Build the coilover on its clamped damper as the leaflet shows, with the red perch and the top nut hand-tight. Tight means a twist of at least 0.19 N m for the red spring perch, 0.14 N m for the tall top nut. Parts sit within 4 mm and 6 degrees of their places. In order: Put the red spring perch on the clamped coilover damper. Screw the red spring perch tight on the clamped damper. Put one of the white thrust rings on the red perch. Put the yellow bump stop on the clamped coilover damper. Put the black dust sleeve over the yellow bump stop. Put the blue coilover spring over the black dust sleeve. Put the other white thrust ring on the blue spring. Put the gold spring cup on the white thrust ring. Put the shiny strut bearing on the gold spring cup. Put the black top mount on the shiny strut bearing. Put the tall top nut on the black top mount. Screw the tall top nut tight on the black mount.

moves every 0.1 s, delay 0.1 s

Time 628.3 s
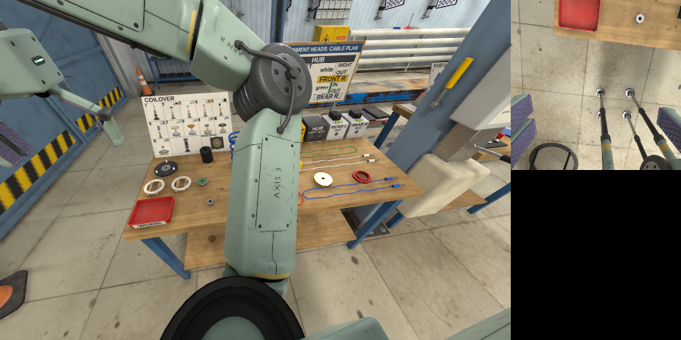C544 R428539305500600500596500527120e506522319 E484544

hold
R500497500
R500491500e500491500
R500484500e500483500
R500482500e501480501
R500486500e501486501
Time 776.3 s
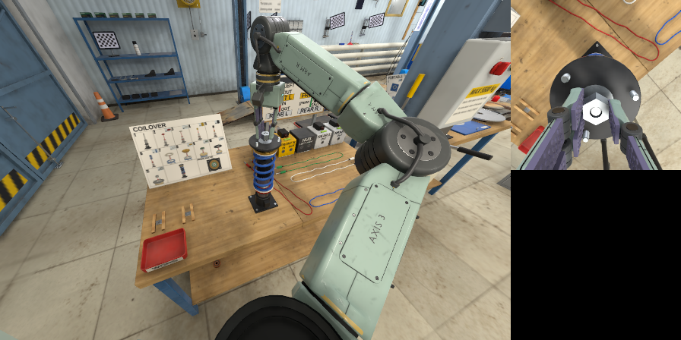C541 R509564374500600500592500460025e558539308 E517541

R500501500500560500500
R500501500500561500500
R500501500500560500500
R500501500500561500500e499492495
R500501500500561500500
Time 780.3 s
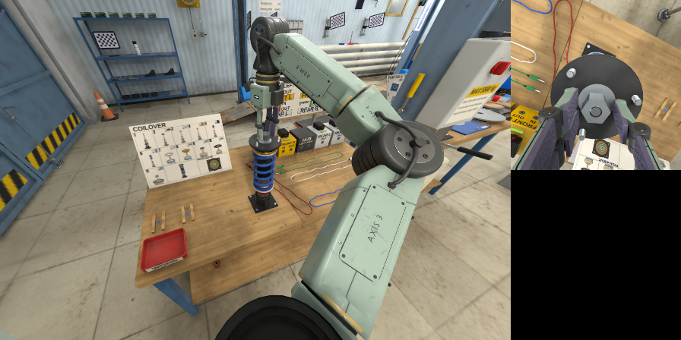C541 R509565375500600500437500422037e558541309 E517541

R500500500500439500500
R500500500500439500500e500500500
R500500500500440500500e500499499
R500500500500440500500
R500500500500440500500e500497498
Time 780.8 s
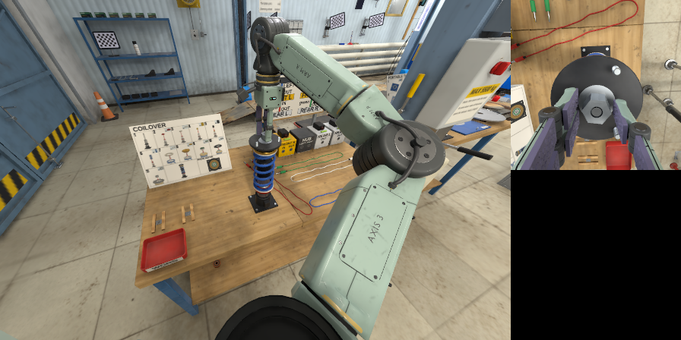C541 R509565375500600500541500409037e559540309 E517541

R500500500500439500500
R501500499501439500500e501499499
R500500500501442500477e501499499
R500500500500463499500
hold
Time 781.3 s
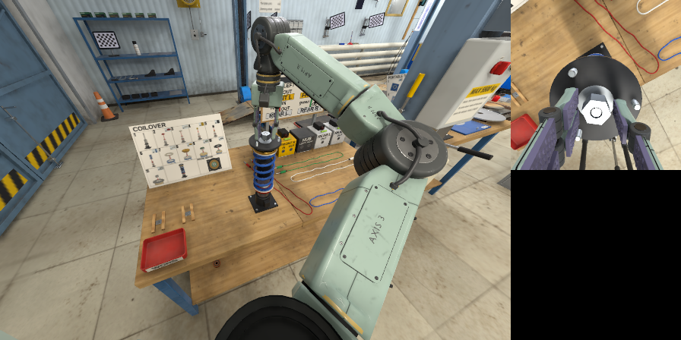C541 R509565374500600500600500491036e559540308 E517541

R500500500500498500500
hold
hold
R500500500500504500500
R499500500500524500500
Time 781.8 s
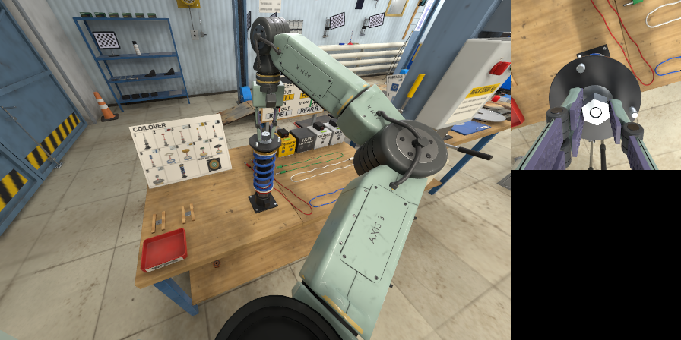C541 R509565374500600500600500504026e559540309 E517541

R499500500500547500500
R499500500500559500500
R500500500500561501500e498483490
R500500500500561501500
R499500500500560500500
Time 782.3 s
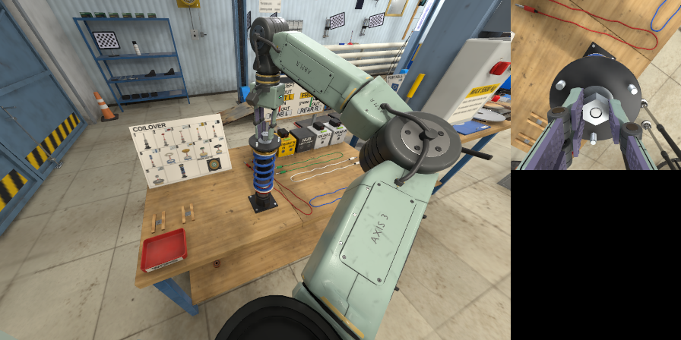C541 R509565374500600500575500434025e558535306 E517541

R499500500500561500500e499495497
R499500500500561501500e501500500
R500500500500560500500e501502501
R500500500500560500500e500500500
R500500500500561500500e501502500
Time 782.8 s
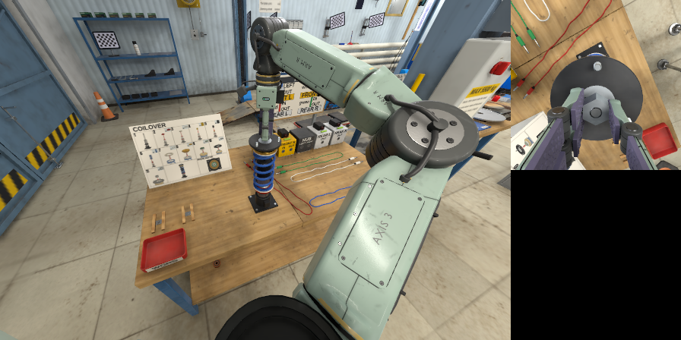C541 R509565375500600500476500403025e557532304 E517541

R499500500500561500500e500499499
R499500500500561500500e501501500
R500500500500561500500e500499499
R500500500500560500500e501501499
R500500500500561500500e500499499
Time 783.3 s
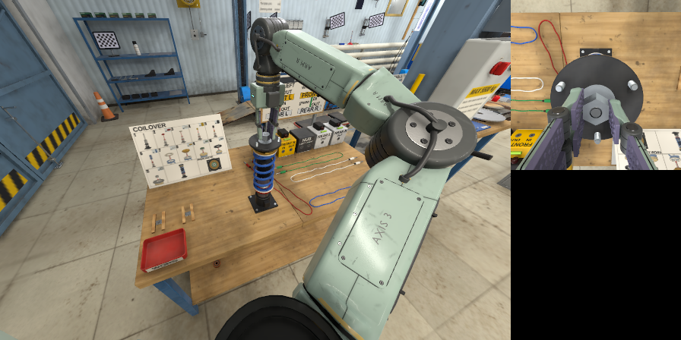C541 R509565375500600500403500476025e557532304 E517541

R500500500500560500500e501501500
R499500500500561500500e501503501
R499500500500561500500e500501500
R499500500500561500500e500501500
R500500500500561500500e500499499
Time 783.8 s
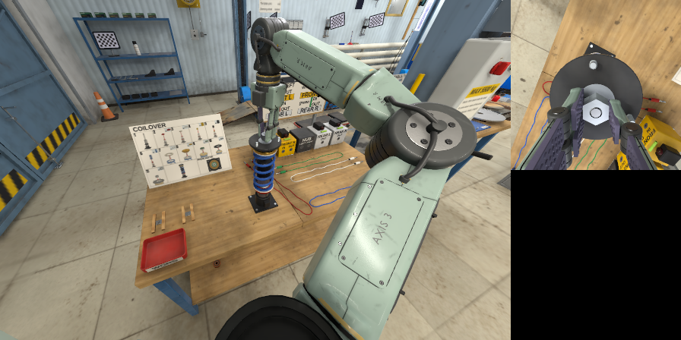C541 R509565375500600500434500575025e557532304 E517541

R500500500500561500500e501501500
R500500500500561500500e500499499
R499500500500558500512
R499500500500536500500
R500500500500515500500
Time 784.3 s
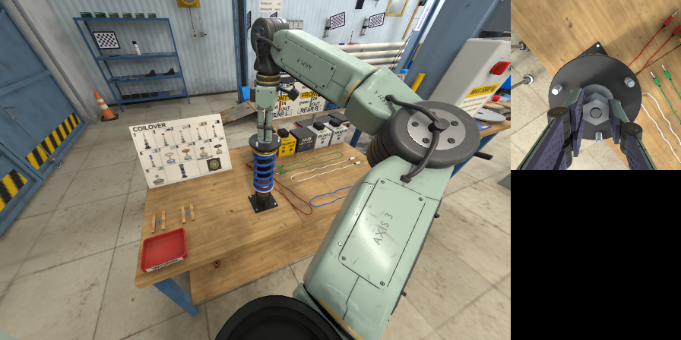C541 R509565375500600500534500594027e557531303 E517541

hold
hold
hold
hold
R500500500500476500500
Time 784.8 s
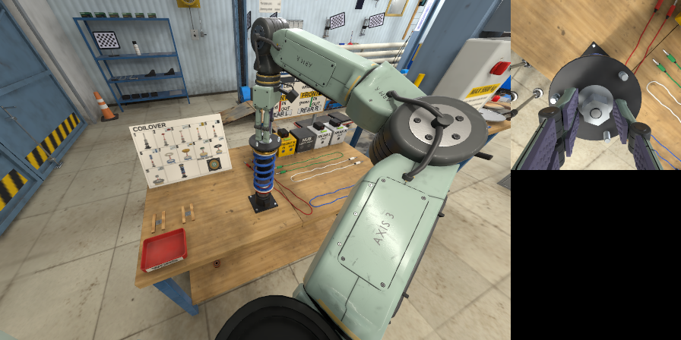C541 R509565375500600500546500589037e557529302 E517541

R500501500500451500500
R500501500500440500500e505519510
R500500500500440500500
R500500500500440500500
R500500500500440500500
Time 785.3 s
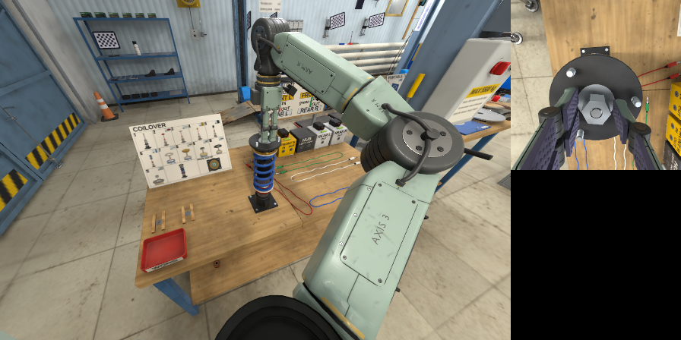C541 R509565374500600500462500592037e559536306 E517541

R500501500500439500500
R499500500501439500500e500505503
R499500500501439500500
R500499500500440499500e499502502
R500500500500439499500e499498500
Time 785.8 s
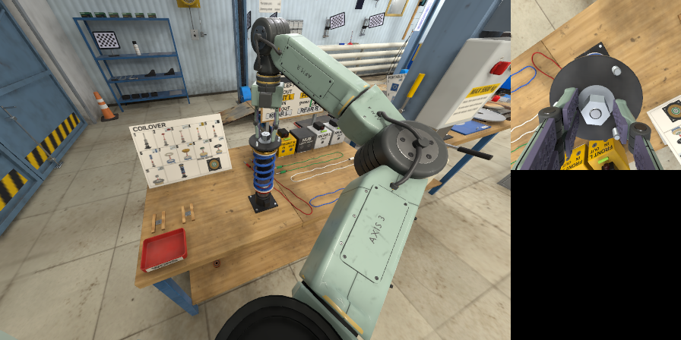C541 R509565375499600500400499509037e559541309 E517541

R500501500500439500500
R500500500500440500500e500499499
R499500500500438500500e500499500
R499500500500440500500e500498499
R500500500500440500500e500499499
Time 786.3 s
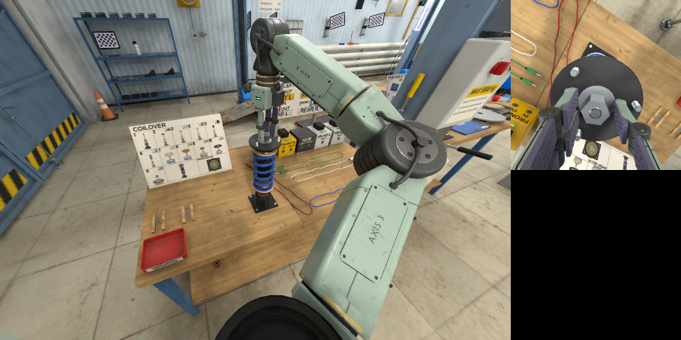C541 R509565374500600500447500415037e559541309 E517541

R501500500500440500500
R500500500500440500500e500499499
R499500500500439500500
R500500499500439500500e500497499
R500500500500438500500e500498499
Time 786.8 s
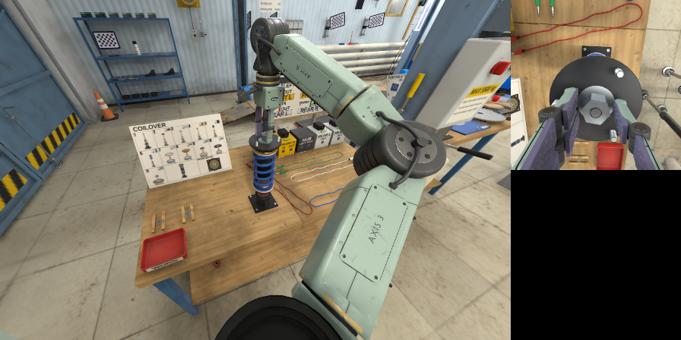C541 R509565374500600500550500414037e559541309 E517541

R501500500501440500500
R500500500501440500500e500499500
R500501500500444499477
R500500500500465499500
R500500500500486500500
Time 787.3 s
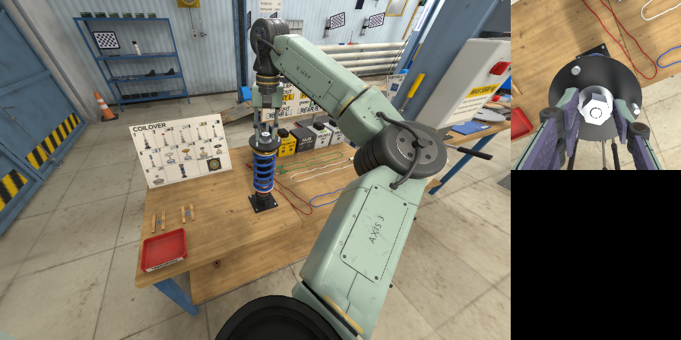C541 R509565374500600500600500499034e559541309 E517541

hold
hold
hold
R500500500500504500500
R499500500500524500500
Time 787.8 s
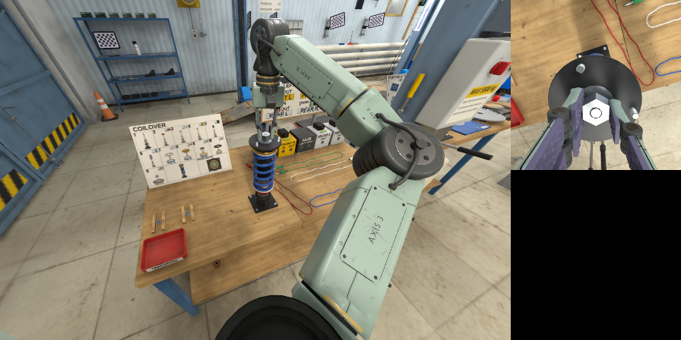C541 R509565374500600500600500504025e559542309 E517541

R499500500500547500500e499487493
R499500500500559501500
R500500500500560501500
R500500500500561500500
R500500500500560500500
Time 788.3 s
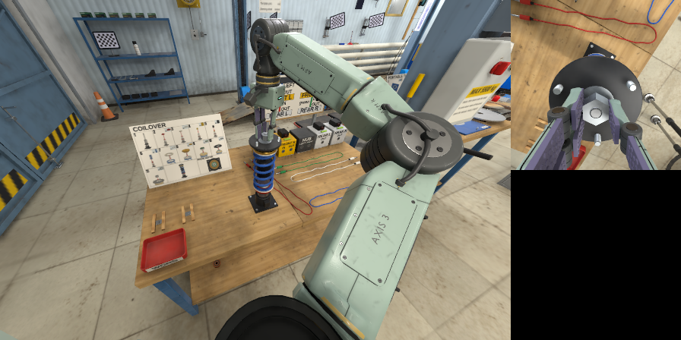C541 R509565374500600500568500426025e559536306 E517541

R500500500500562501500e498491496
R500500500500561500500
R500500500500560500500e500499499
R500500500500560500500e501501500
R500500500500560500500e501503501
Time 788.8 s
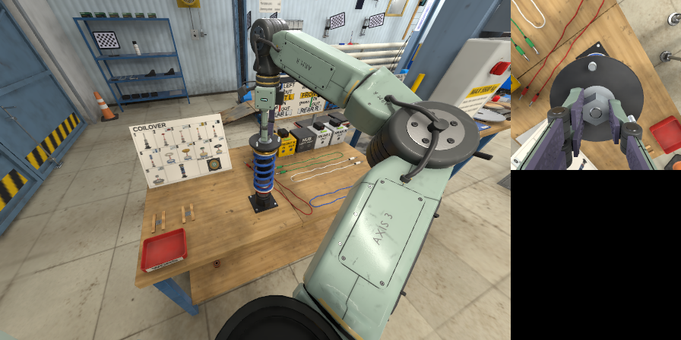C541 R509565375500600500465500406025e558532304 E517541

R500500500500560500500e500499499
R500500499500560500500e501501500
R500500499500561500500e501499498
R500500499500560501500e501501500
R500500499500562500500e500500499
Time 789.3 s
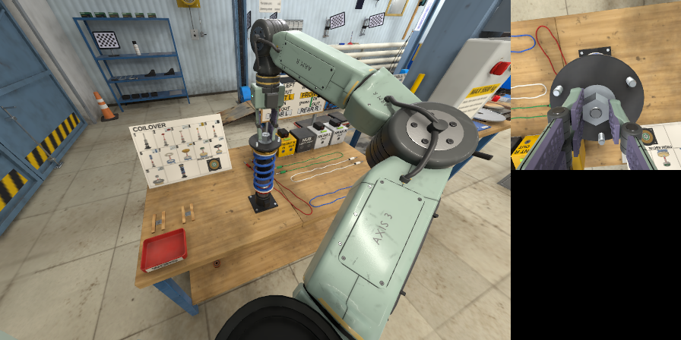C541 R509566375500600500401500487025e558532304 E517541

R500500499500560500500e501503501
R499500499500561501500e501500499
R499500499500561500500e501502501
R499500499500560500500e500499499
R499500499500561500500e501502500
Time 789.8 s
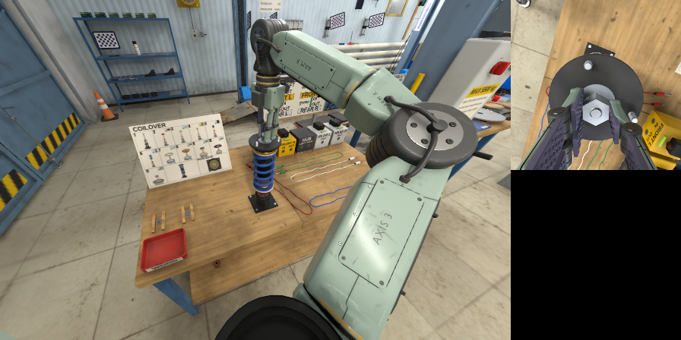C541 R509566375500600500443500582025e558532304 E517541

R499500499500560500500
R499500499500560500500e499493495
R499500499500557500512e501499498
R499500500500537500500
hold
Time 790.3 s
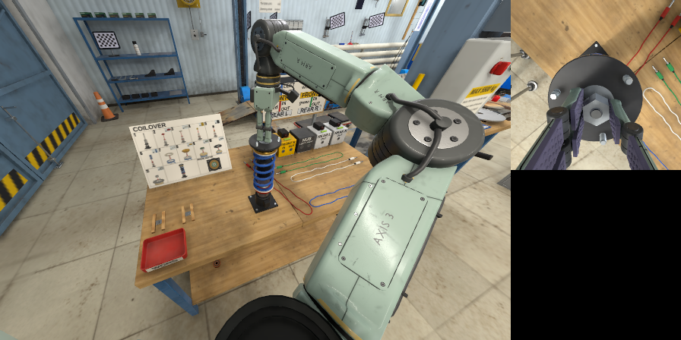C541 R509566374500600500542500591029e557531303 E517541

hold
R500499500500496500500
R500500500500476500500
R500500500500453500500
R500501500500441500500e505519509
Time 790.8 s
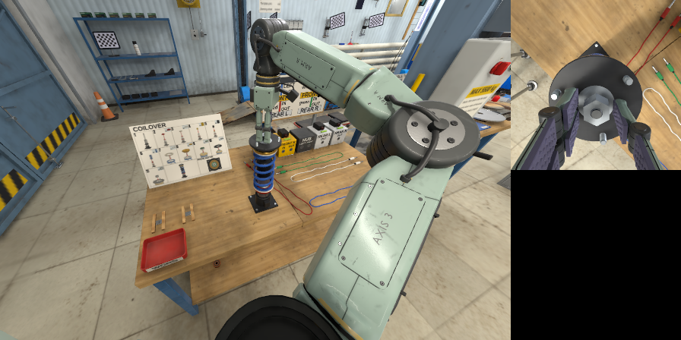C541 R509565374500600500526500597037e558531304 E517541

R500500500500439500500
R500500500500440500500
R500500501500439500500
R500500501500440500500
R500500500500440500500e500503502
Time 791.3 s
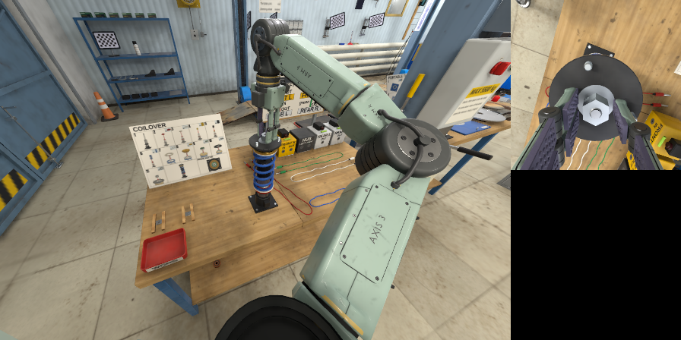C541 R509566375500600500427500568037e559540308 E517541

R500500500501439500500
R500500500501440500500e500497498
R499501500500439500500
R500500500500439499500e499500501
R500500500500440500500e500498499
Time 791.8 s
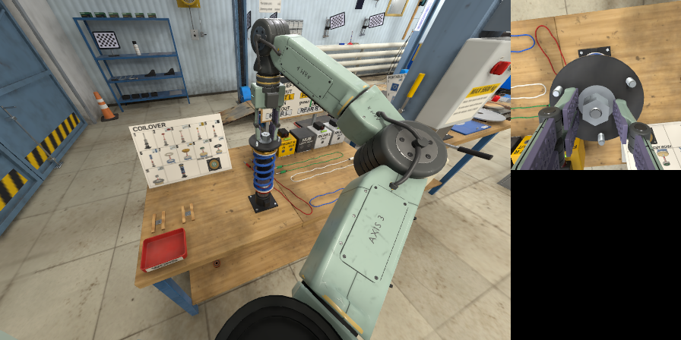C541 R509565375500600500406500466037e559541309 E517541

R500500500500439500500
R500500500500439500500e500499500
R499500500500439500500e500499500
R500500499500438500500e500498499
R500500499500439500500e500499499
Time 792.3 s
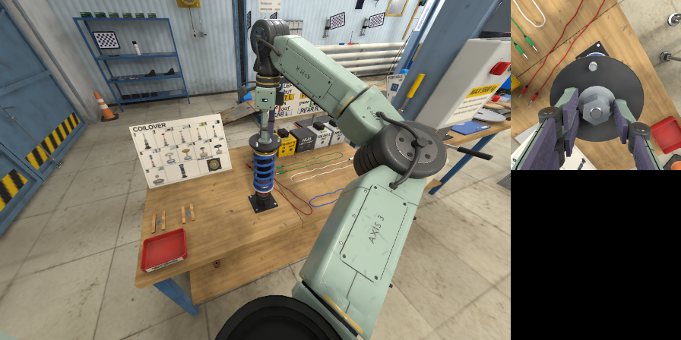C541 R509566375500600500486500401037e559541309 E517541

R500500500500438500500
R500500500501440500500e500499500
R500500500500439500500
R501500500500439499500e500497498
R500500500500440500500e500497499
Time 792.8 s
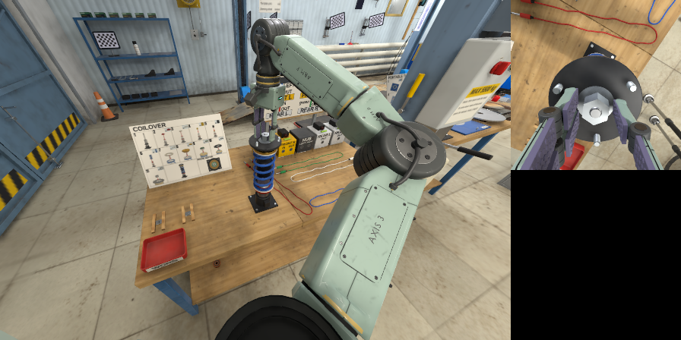C541 R509565374500600500582500442037e559541309 E517541

R500500500500443500477
R500500500500464500500
R500501500500486500500
hold
hold
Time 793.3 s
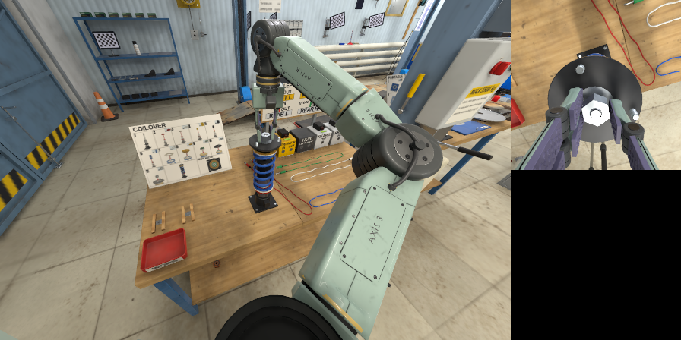C541 R509566374500600500600500504028e559542309 E517541

hold
hold
hold
hold
hold
R499499500500524500500
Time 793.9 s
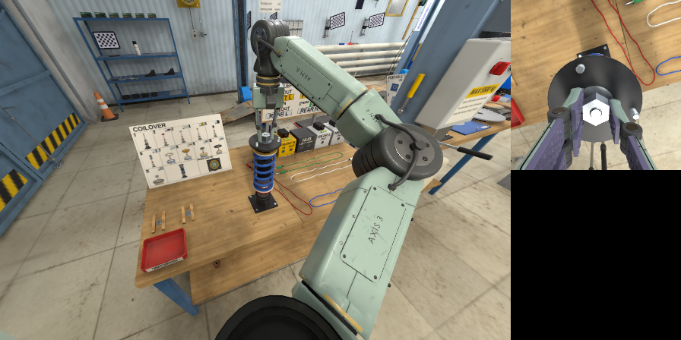C541 R509566374500600500600500504025e559542309 E517541

R499499500500548500500
R499499500500561500500
R499499500500560500500
R500499500500560500500
R500499500500561500500e497482490
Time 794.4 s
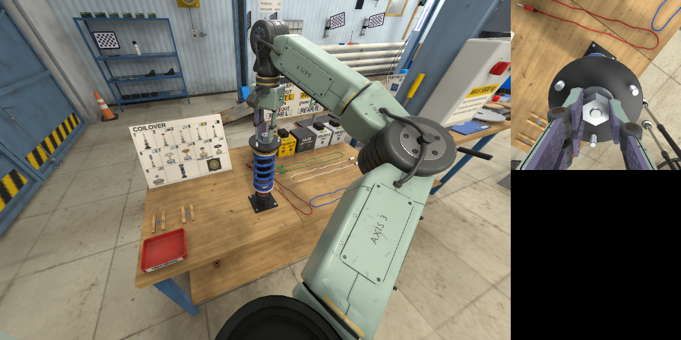C541 R509566374500600500575500434025e559538307 E517541

R500499500500561500500
R500499500500560500500e498493496
R500499500500560500500e499498499
R500499500500562500500e500502501
R500499500500561500500e501502501
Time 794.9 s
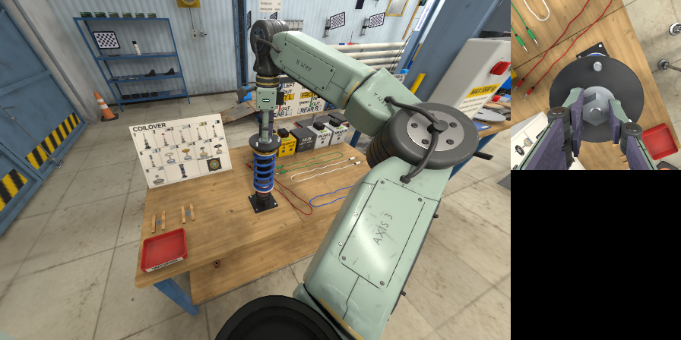C541 R509566374500600500476500403025e558532304 E517541

R500499500500561500500e500502501
R500499500500560500500e500500500
R500499499500560500500e500500500
R500499499500561500500e500499499
R500499499500561500500e500500499
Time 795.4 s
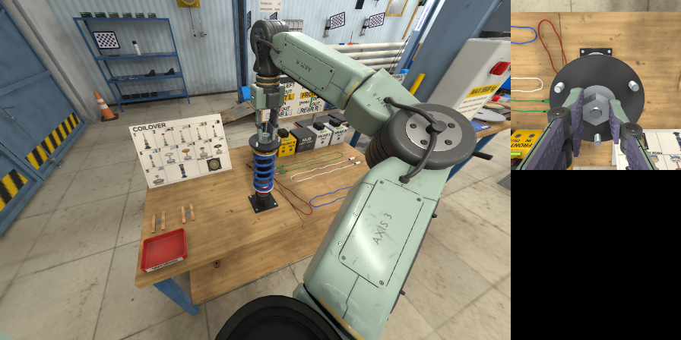C541 R509566375500600500403500476025e558532304 E517541

R499499499500560500500e500500499
R499499499500561500500e500500500
R499499499500561500500e500499499
R499499499500560500500e501499498
R499499499500562500500e500499499
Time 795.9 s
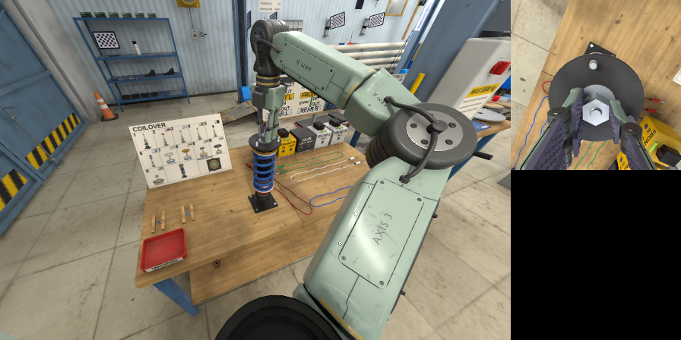C541 R509566375500600500434500575025e558532304 E517541

R499499499500561500500e500500500
R499499499500560500500
R499499500500558500512
R499499500501537500500
hold
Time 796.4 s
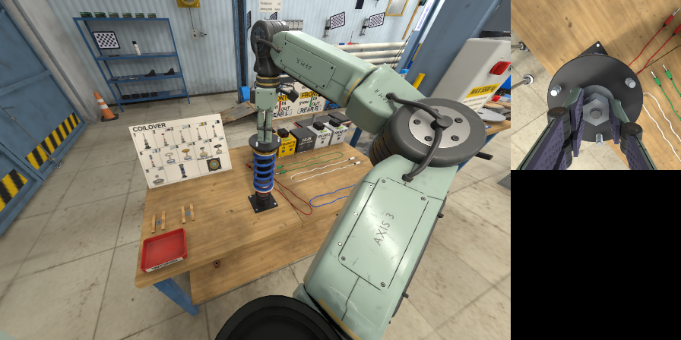C541 R509566375500600500535500594027e557529302 E517541

R501500500500502500500
R500500500500496500500
R500500500500476500500
R500500500500453500500
R500500500499442500500e505519510
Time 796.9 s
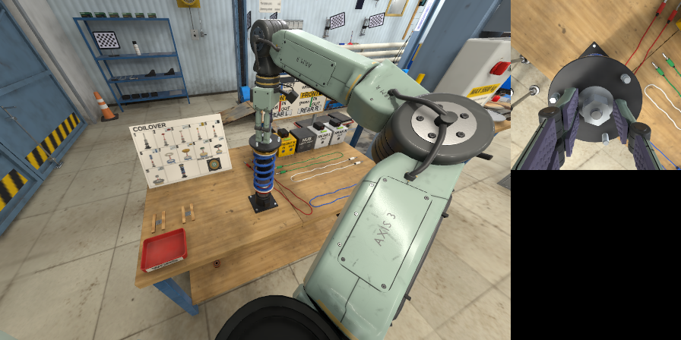C541 R509566374500600501534499594037e557529302 E517541

R500500500500438500500
R500500501500439500500
R500500501500439500500
R500500500500439499500
R500501500500440499500
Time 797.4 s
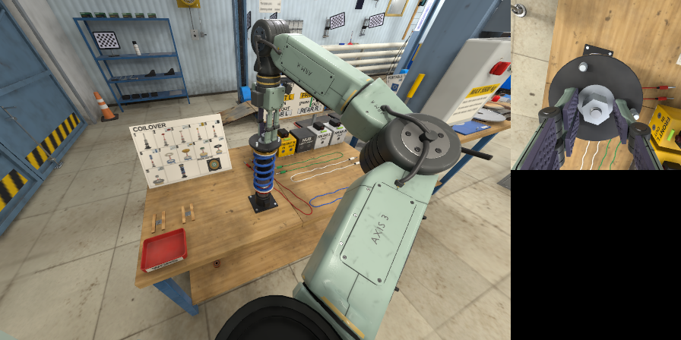C541 R509566375499600500434500575037e559538307 E517541

R499500500500439500500e500507504
R499500500500439500500
R500500500500438500500e500500500
R500501500500439500500e500497498
R500500500500438500500
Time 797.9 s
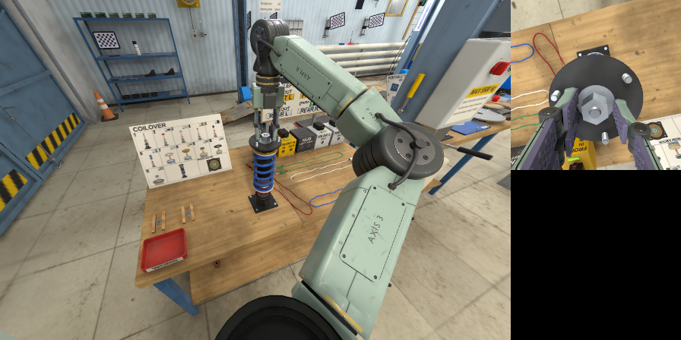C541 R509566375500600500403500477037e559541309 E517541

R499500500500440500500e500499499
R499500500500439500500
R500500499500439500500e501498498
R500500500500439500500e501499498
R501500500500440500500
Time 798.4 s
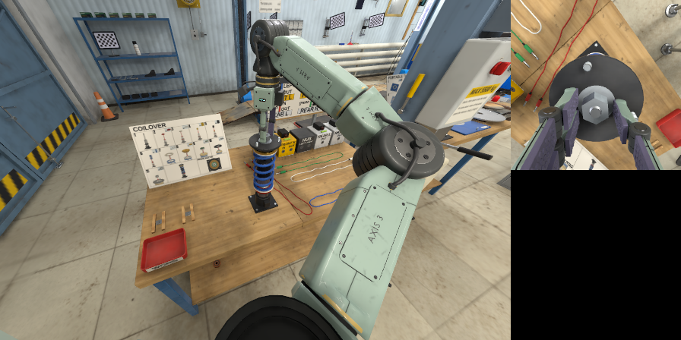C541 R509566375500600500477500403037e559541309 E517541

R500500500500438500500e500499499
R500500500500440500500
R500499499501440500500e500500500
R500500500500439500500e500500500
R500500500500440500500e500500500
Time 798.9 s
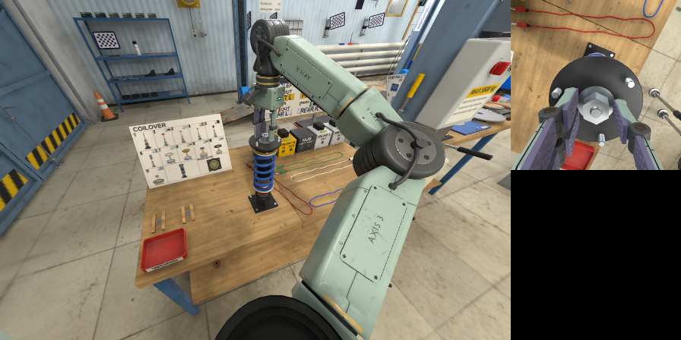C541 R509565374500600500575500434037e559541309 E517541

R500500500500443500477e500496498
R500500500500463500500
R501500500500485499500
R500500500
hold
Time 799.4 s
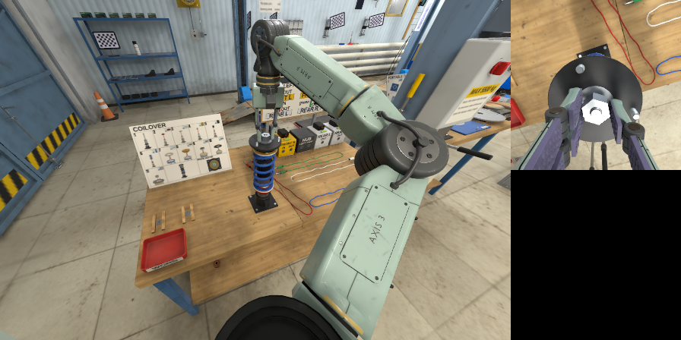C541 R509566374500600500600500504028e559540308 E517541

hold
hold
hold
R499500500500502500500
R499500500500510501500
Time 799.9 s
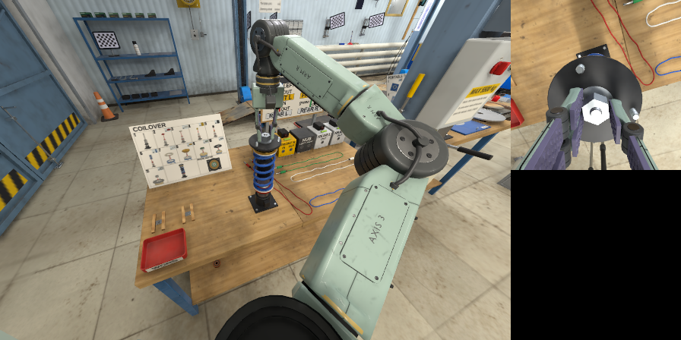C541 R509566374500600500600500504025e559540308 E517541

R499500500500521501500
R499500500500535500500
R499500500500546500500
R499500500500553500500e499485491
R499500500500556500500
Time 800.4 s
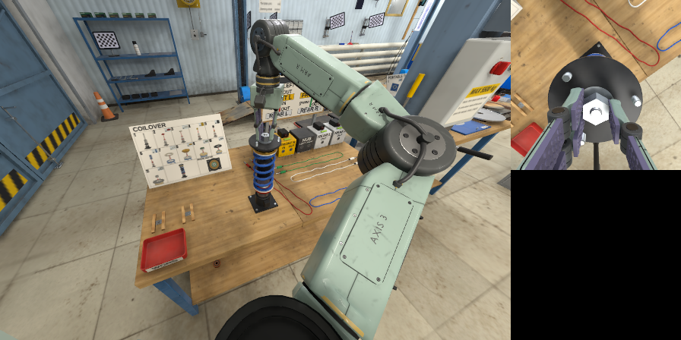C541 R509566374500600500592500460025e559538307 E517541

R499500500500557500500
R499500500500557500500e499494495
R499500500500558500500
R499500500500556500500e501503501
R499500500500557500500
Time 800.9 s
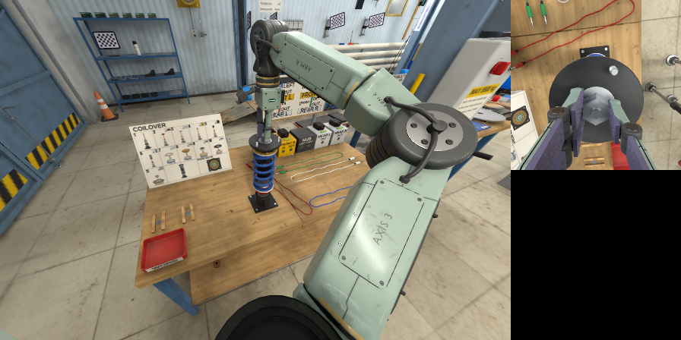C541 R509566375500600500514500401025e557532304 E517541

R499500500500556500500e500501500
R499500500500558500500e500500499
R500500500500558501500e501503501
R500500500500557500500e501501500
R499500500500556500500e501502501
